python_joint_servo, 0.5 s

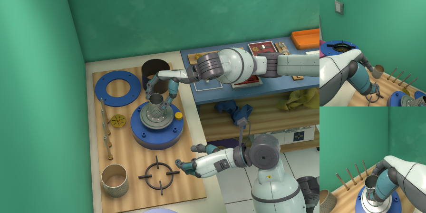R joints 58 40 -19 114 22 -81 89, 818 -299 1013, 48 42 -77, 67 -74 1, 51, tips 22 21 153, 30 92 155, 6 93 155. L joints 67 20 -39 126 7 -95 104, 735 -14 1078, 49 -59 -64, -77 -64 0, 31, tips 21 -23 153, 22 -94 155, 9 -55 93. Torso joints 441. Base. Camera 852 490 2049, -3 -59 -81, -100 7 -1
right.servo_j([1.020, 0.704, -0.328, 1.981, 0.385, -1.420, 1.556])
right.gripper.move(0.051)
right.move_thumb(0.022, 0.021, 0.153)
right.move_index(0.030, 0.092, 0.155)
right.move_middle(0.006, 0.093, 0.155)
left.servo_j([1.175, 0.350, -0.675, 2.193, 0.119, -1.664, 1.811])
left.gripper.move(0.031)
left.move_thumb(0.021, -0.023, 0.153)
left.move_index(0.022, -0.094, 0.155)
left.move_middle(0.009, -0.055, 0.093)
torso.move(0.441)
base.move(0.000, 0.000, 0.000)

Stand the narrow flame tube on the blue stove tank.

right.servo_j([0.997, 0.701, -0.328, 1.979, 0.368, -1.393, 1.560])
right.gripper.move(0.036)
right.move_thumb(0.023, 0.035, 0.152)
right.move_index(0.030, 0.084, 0.154)
right.move_middle(0.006, 0.088, 0.154)
left.move_thumb(0.021, -0.022, 0.153)
